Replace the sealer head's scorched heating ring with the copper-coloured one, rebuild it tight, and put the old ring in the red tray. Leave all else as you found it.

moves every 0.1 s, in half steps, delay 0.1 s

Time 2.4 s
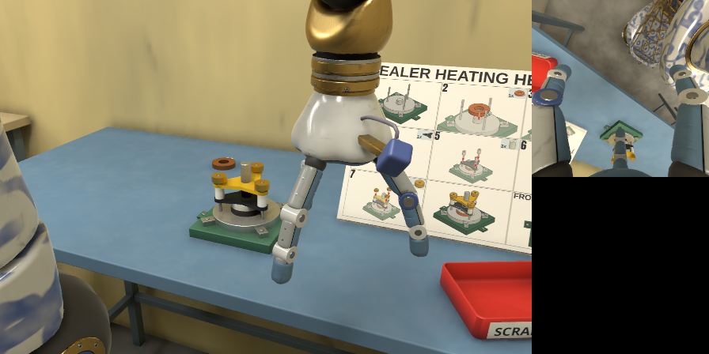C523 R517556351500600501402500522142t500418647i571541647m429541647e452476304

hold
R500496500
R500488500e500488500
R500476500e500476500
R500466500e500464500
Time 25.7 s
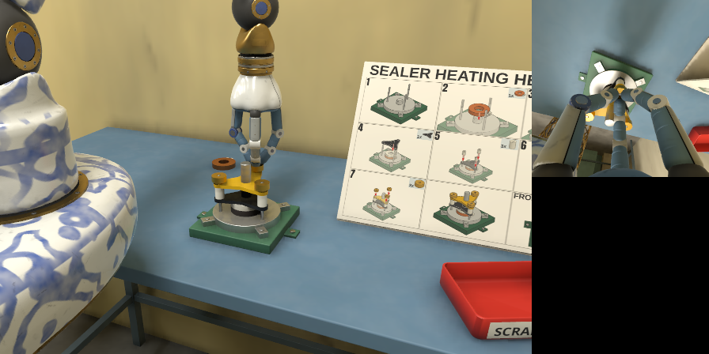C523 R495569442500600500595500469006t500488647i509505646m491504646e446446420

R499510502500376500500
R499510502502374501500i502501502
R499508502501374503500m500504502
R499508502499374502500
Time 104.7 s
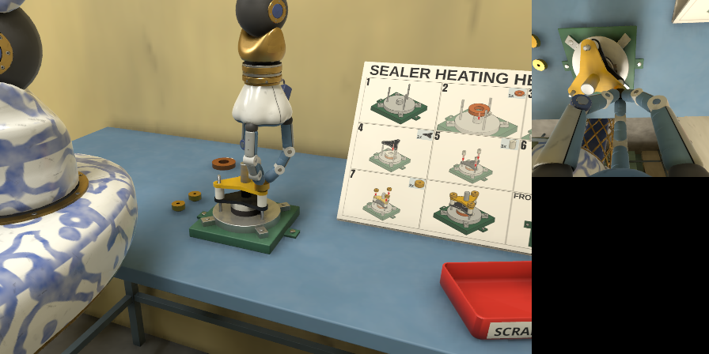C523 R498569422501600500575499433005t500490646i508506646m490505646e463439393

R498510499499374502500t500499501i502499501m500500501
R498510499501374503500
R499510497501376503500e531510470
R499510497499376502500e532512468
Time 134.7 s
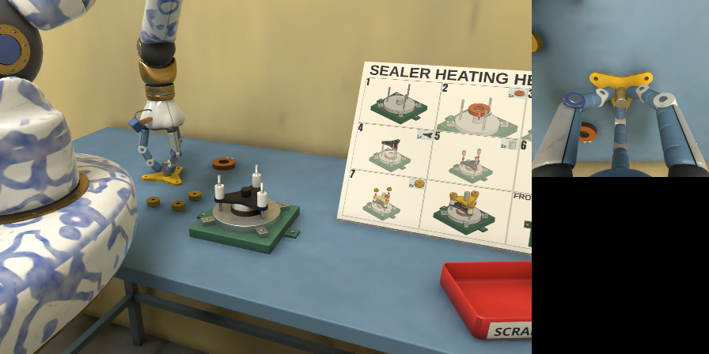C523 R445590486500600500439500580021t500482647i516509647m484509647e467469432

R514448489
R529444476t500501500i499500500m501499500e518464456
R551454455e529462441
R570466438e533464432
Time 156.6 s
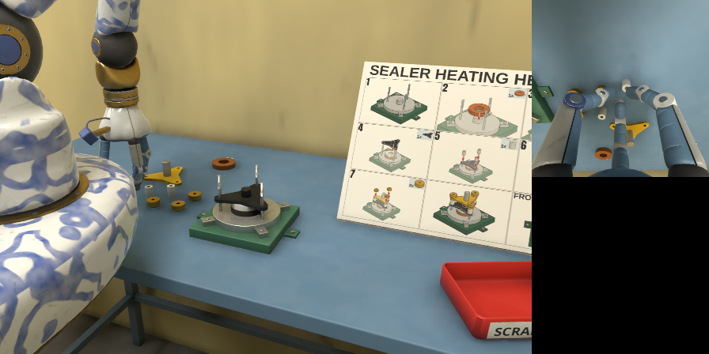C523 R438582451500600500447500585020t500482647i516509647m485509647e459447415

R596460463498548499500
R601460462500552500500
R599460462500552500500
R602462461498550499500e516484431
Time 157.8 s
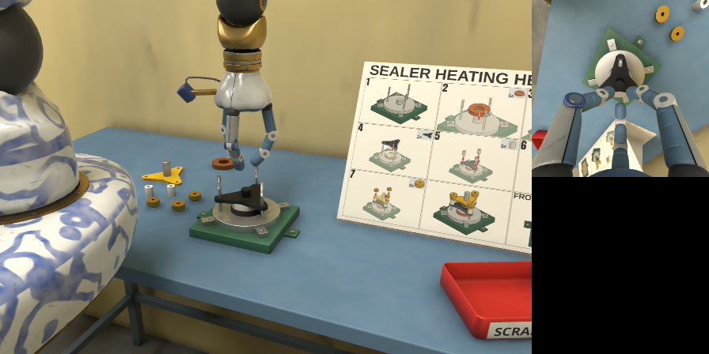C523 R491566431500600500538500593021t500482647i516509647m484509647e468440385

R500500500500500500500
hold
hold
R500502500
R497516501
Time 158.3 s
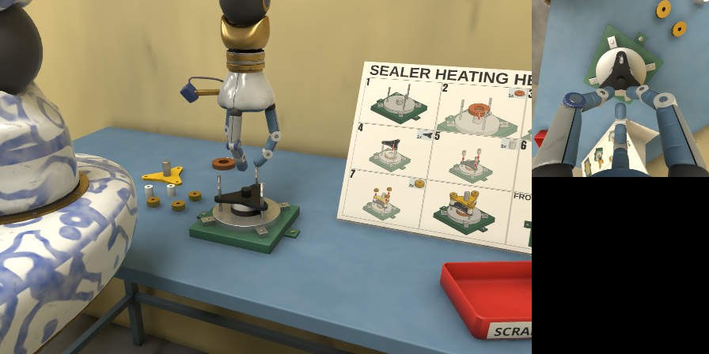C523 R492566431500600500538500593021t500482647i516509647m484509647e469440385

R495532502501502498500
R497548503
R497554501
R500544500500500500500
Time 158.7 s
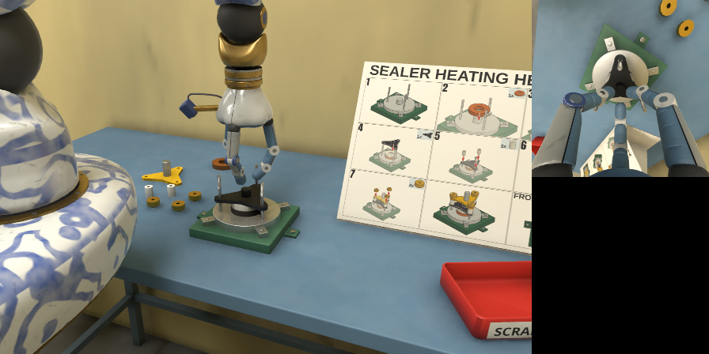C523 R491575431500600500539500592021t500482647i516509647m484509647e473445390

R500526500
R500512500
hold
hold
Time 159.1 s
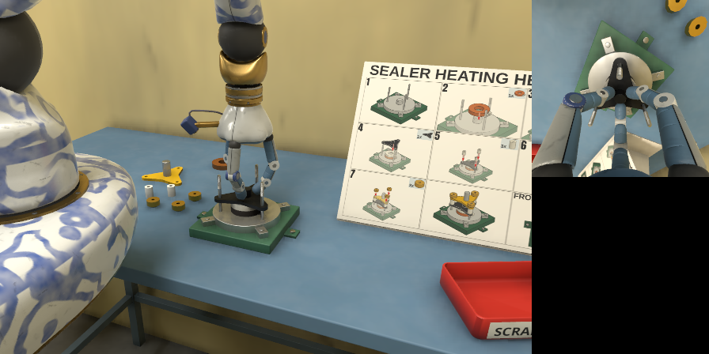C523 R491579431500600500539500592021t500482647i516509647m484509647e475447393

Rt500504500i497498500m502498500
Rt500506500i495497500m504497500
Rm504497500
Rt500500499i495497500m505497500
R500500500t500504498i496498498m504498498
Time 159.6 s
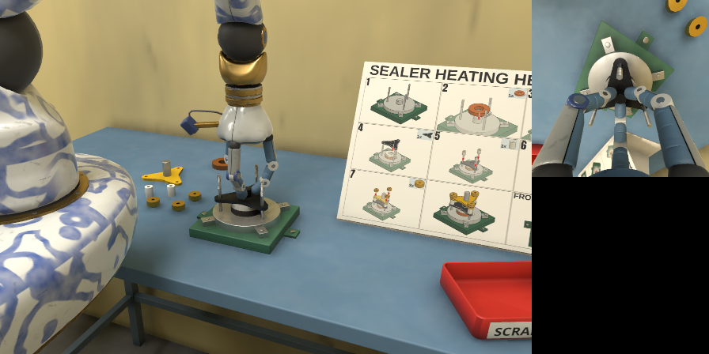C523 R491579431501600500539500592015t500484647i513507648m486508648e475446393

Rt500508496i492495495m508496495
Rt500512495i489493493m511494493
Rt500510495
R500496500m511493494e503502493
R500486500
R500472500t500509496
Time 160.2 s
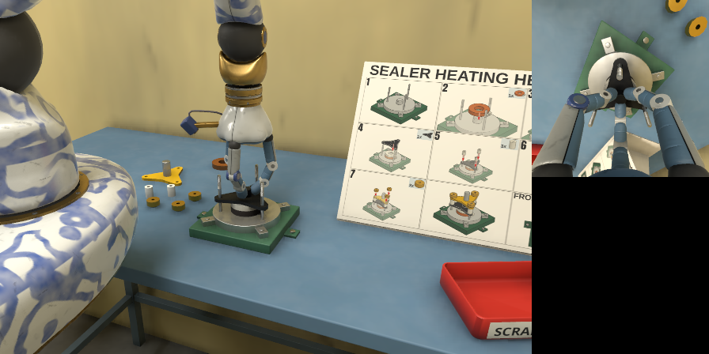C523 R491579431500600500539500592013t500486647i512507647m487508647e475446391

R500452500
R500436500
R500438500
R500454500
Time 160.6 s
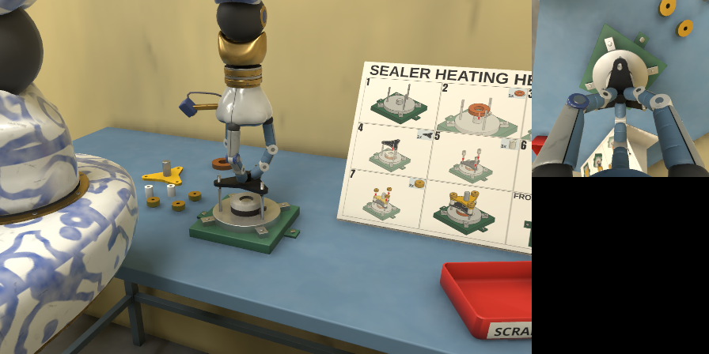C523 R491568431501600500539500592013t500486647i512507647m487507647e468440385

R502474501
hold
hold
hold
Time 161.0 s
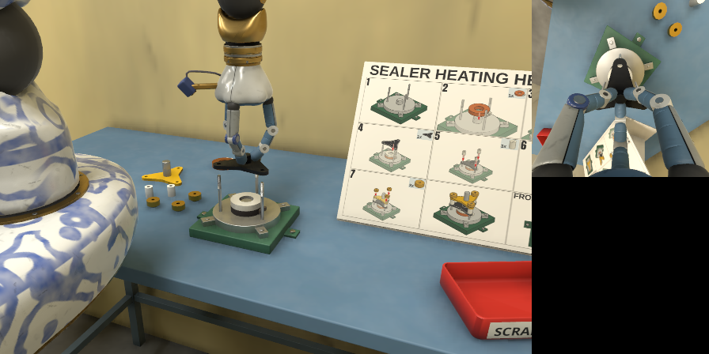C523 R491563431501600500539500592013t500486647i512507647m487508647e466439384

R481500507
R459500517
R433502531
R411504541
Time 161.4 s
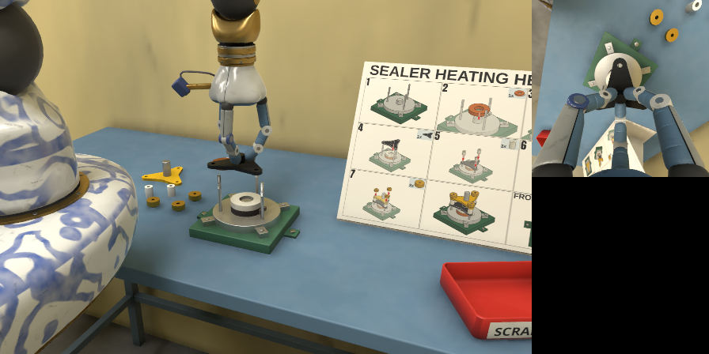C523 R485564434501600500539500592013t500486647i512507647m487508647e464438387

R398510546
R393518546e482504549
R395524547e486512555
R395530547i489494493
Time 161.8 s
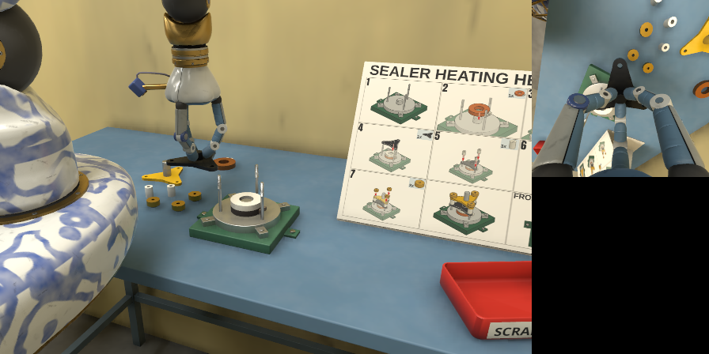C523 R463567443501600500539500592013t500486647i512507647m487508647e458438398

R396536545
R395538547
R395540547
R398540546
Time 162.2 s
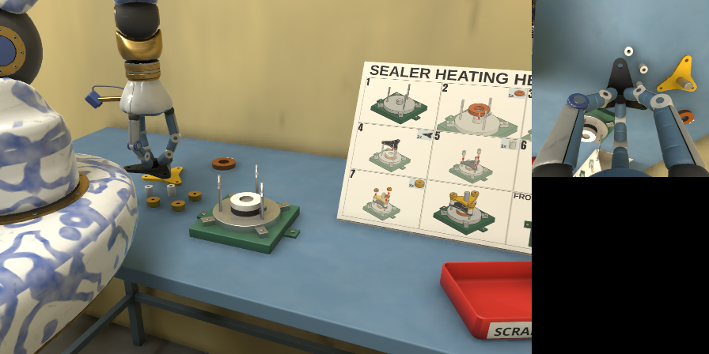C523 R441575453501600500539500592013t500486647i512507646m487508647e451444415

R398540546
R401538543
R415534536
R437532526e467534544
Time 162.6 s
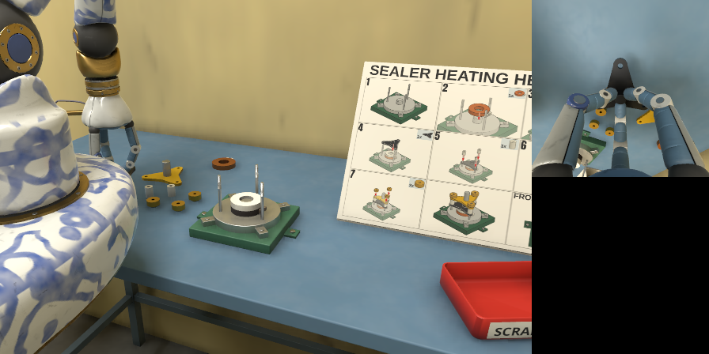C523 R419584463500600499539500592013t500486647i512507646m487508647e439451429

R467532515e483528532
R489530506e487524523
R497526501e490518517
R500522500t500507497i492495496m508494495e492514514
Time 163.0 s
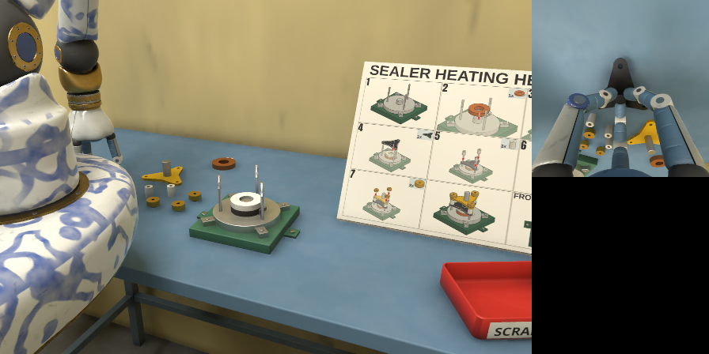C523 R413591465500600500539500592013t500486647i512507646m487508647e436457435

Rt500502499i497498499m503498499
Rt500499500i501500500m499500500
R501504498t500499500i501501500m499501500
Rt500498500i502501500m498501500
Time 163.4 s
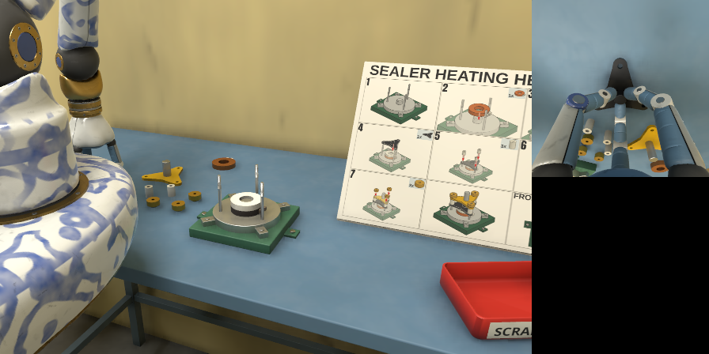C523 R413593465500600500539500592015t500485647i513508646m486508646e435458436

Rt500497500i502501500m498501500
Ri502501500m498501500
Rt500497500i502501500m497501500
Ri502502500
Rt500497501i502502500m497502501
Rt500497501
hold
Ri500500501
R500498500t500500501i500499500m501500500
R503482499t500504499i495497498m505497498
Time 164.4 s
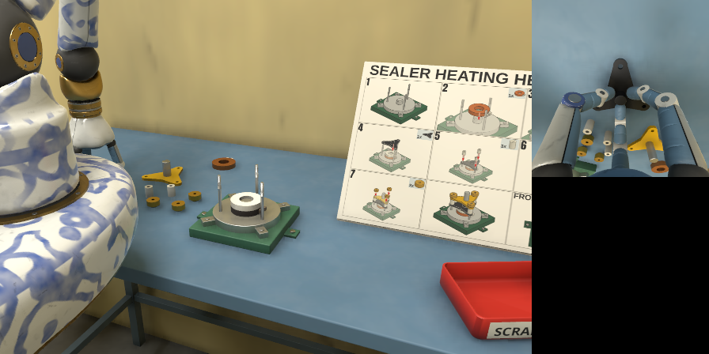C523 R413593465500600500539500592022t500482646i516510646m483510646e435458436

R508462497t500506498i494496497m507496497
R526450487500496500500t500499499i500500499m501499499
R548448478500492500500t500485501i512507502m488507502
R577454467499490502500t500477502i520511503m480512503
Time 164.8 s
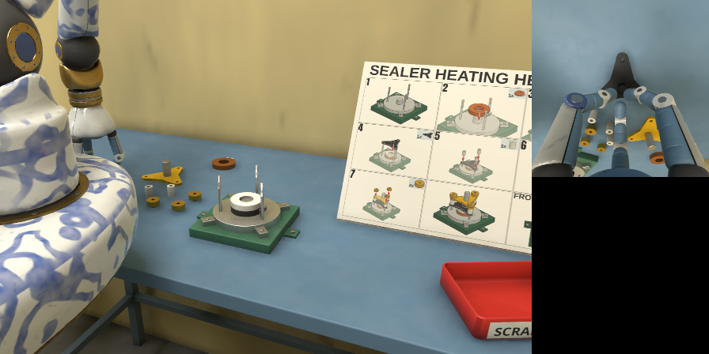C523 R416585464500600501537499593014t500484645i513508644m487507644e440450428

R596462458497488501500t500481501i518510502m482510502
R605466453498488499500
R605466453498486499500
R605466453500486500500
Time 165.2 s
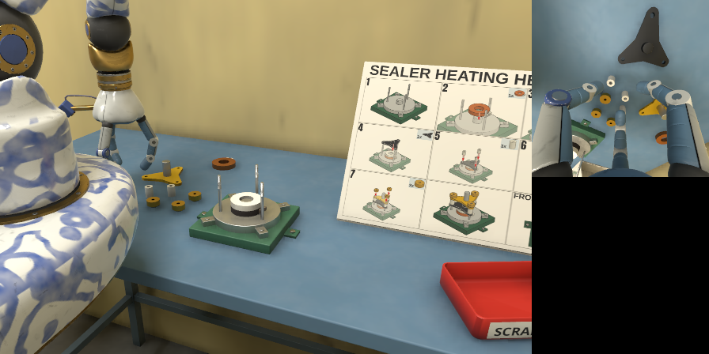C523 R437576455500600500528500596058t500462647i532518647m468518647e453443413

R605468453500488500500e549482421
R606470452498486499500
R608470452498486499500
R607476454498486499500
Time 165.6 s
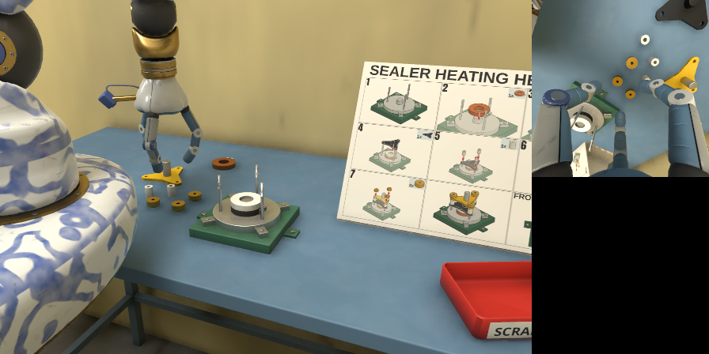C523 R460570445500600500518500598060t500462647i533519647m467519647e462440396

R608482452498486499500
R605488453500488500500
R594492457500488500500
R571496469499490497500
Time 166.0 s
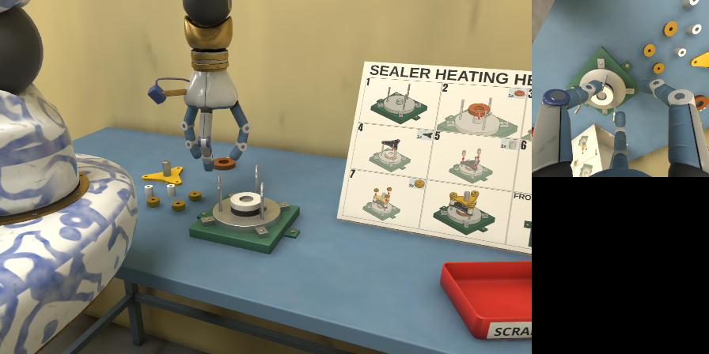C523 R482566435499600500509500600060t500462647i533519647m467519647e469440385

R547498480499494497500e518508480
R522500490
hold
R500500500
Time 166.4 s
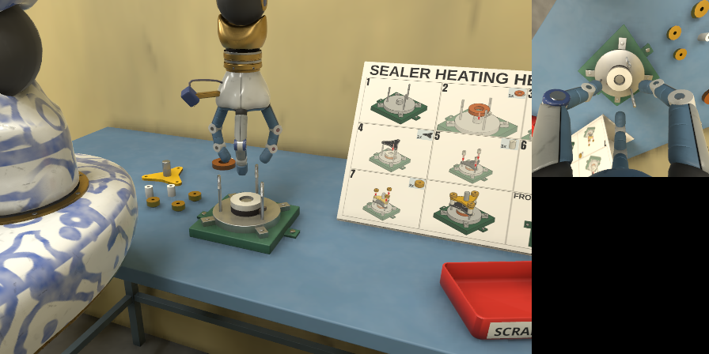C523 R491566431500600500505500600060t500462647i533519647m467519647e471442382

hold
hold
R502514501
R503530499
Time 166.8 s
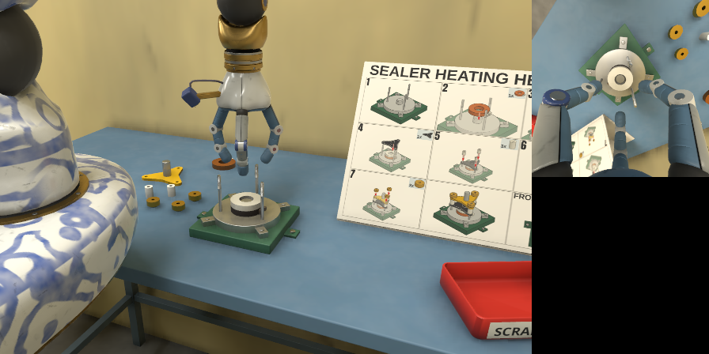C523 R491566431500600500505500600060t500462647i533519647m467519647e472442382

R503546499
R500554500
R500556500
R500550500
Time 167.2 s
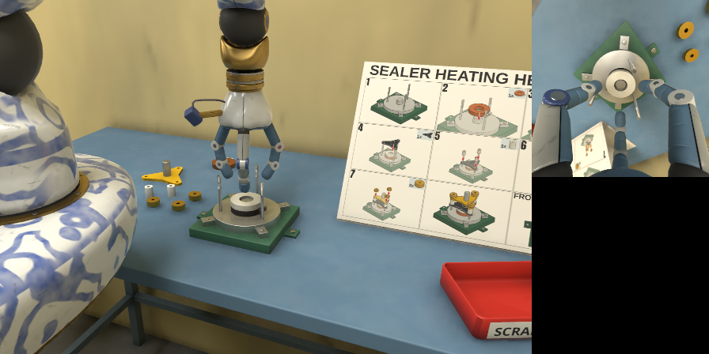C523 R491576431500600500505500600060t500462647i533519647m467519647e478448388

R498536499
R498522499
R498512499
hold
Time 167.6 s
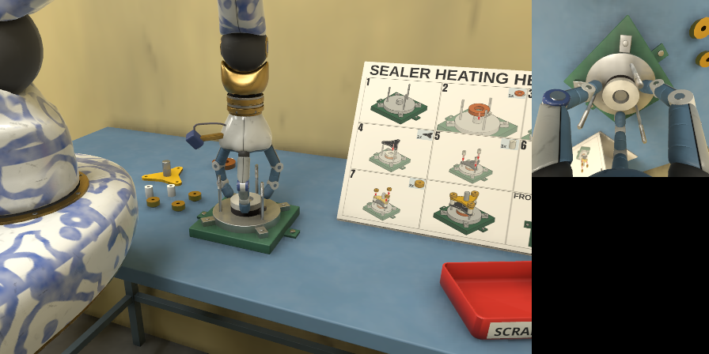C523 R491584431500600500505500600060t500462647i533519647m467519647e480451392

hold
Rt500503500i497498500m503498500
Rt500505500i495497500m505497500
Rt500505500
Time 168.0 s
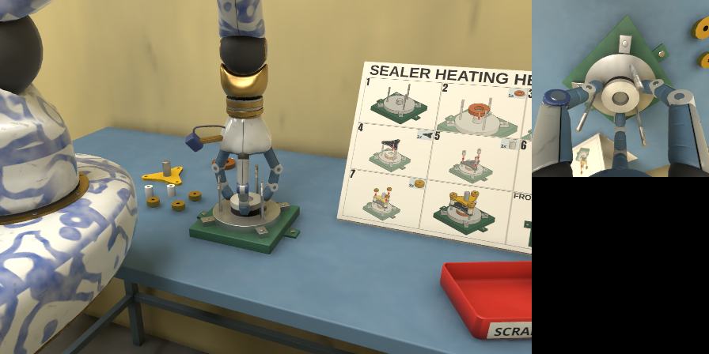C523 R491584431500600500505500600055t500464647i531518647m469517647e480451392

Rt500505500i495497500m505497500
Rt500505500i499500500m501500500
Rt500503499i496498498m505498498
Rt500506498i491495497m509495497
Rt500508497i487492495m514492495
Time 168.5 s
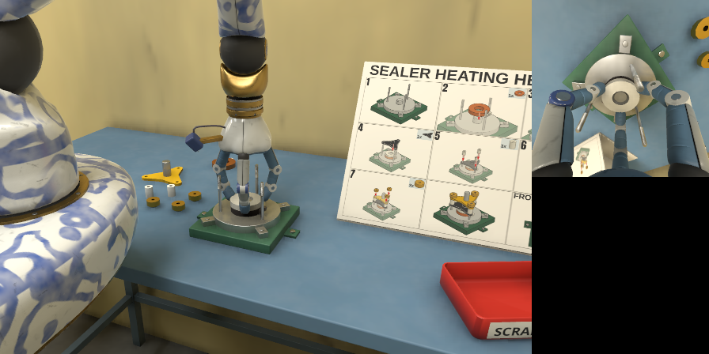C523 R491584431500600500505500600050t500468647i529517647m472517647e480451392

R500498500t500509497m512492496
R500490500
R500480500
R500464500
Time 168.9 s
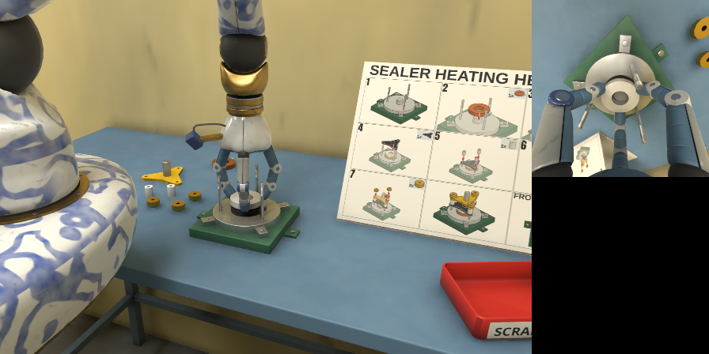C523 R491582431500600500505500600048t500468647i528516646m472516647e480450391

R500452500
R500442500
R500442500
R502452501
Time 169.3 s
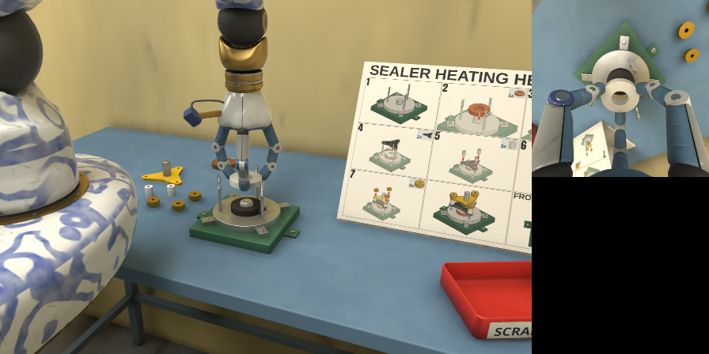C523 R491570431500600500505500600048t500468647i528516646m472516647e473443385

R502466501
R500482500
Re503500493
hold
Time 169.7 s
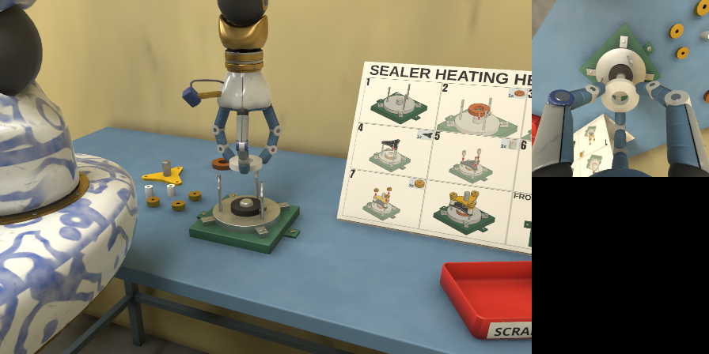C523 R491565431500600500505500600048t500468647i528516646m472516647e471441382

hold
R499494511
R495488526
R490496555
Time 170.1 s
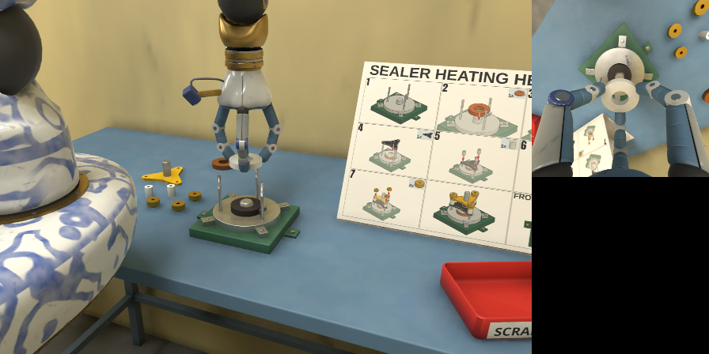C523 R491564434500600500505500600048t500468647i528516646m472516647e471441383

R486508584i490493497
R482528602
R481546608
R481566604
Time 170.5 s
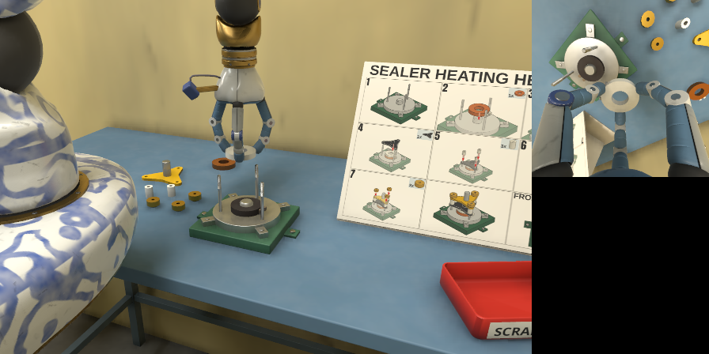C523 R487570454500600499505501600048t500468647i528516646m472516647e477450398

R484576594501498498500
R486576579e520570577
R488568560
R493558534
